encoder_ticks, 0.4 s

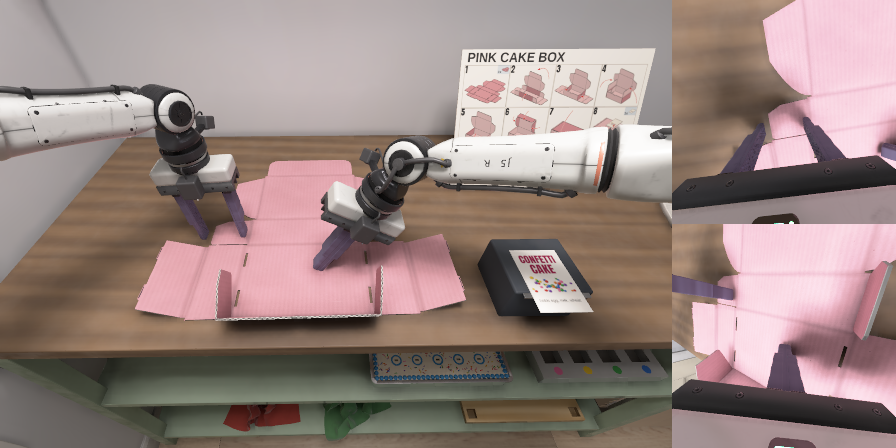R joints 91 21 -110 82 -64 47 -134, 502 28 877, -1 51 -86, 3 -86 -51, 0. L joints 97 30 -115 65 108 -71 32, 581 231 878, 0 -6 -100, 3 -100 6, 70. Torso joints 371. Base. Head 0 46. Camera 149 0 1342, 70 0 -72, 0 -100 0
3085,2292,800,2978,1319,2580,521,0,3148,2391,735,2791,3278,1242,2413,70,371,0,0,2048,2048,2570

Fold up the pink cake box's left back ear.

3078,2286,796,2970,1317,2580,519,0,3139,2373,740,2782,3276,1246,2424,70,371,0,0,2048,2048,2570
